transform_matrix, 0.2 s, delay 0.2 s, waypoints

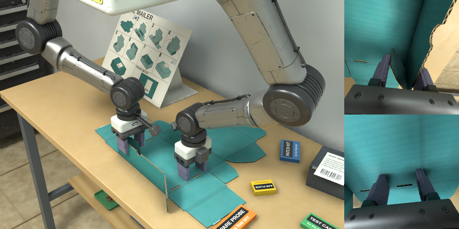R 171 -97 15, 0 0 -100, 100 0 0, 54. L 76 71 55, 0 0 -100, -100 1 0, 45. Base. Camera -448 -766 773, 53 66 -53, 77 -63 0
right matrix: 0.003 1.000 0.000 0.171 1.000 -0.003 -0.001 -0.097 -0.001 0.000 -1.000 0.015; gripper: 0.054
left matrix: -0.006 -1.000 0.000 0.076 -1.000 0.006 0.001 0.071 -0.001 0.000 -1.000 0.055; gripper: 0.045
base: 0.000 0.000 0.000

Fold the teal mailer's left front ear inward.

right matrix: 0.001 1.000 0.001 0.170 1.000 -0.001 -0.001 -0.098 -0.001 0.001 -1.000 0.003; gripper: 0.056
left matrix: 0.107 -0.994 -0.003 0.101 -0.994 -0.107 -0.003 0.102 0.003 0.003 -1.000 0.095; gripper: 0.060
base: 0.000 0.000 0.001
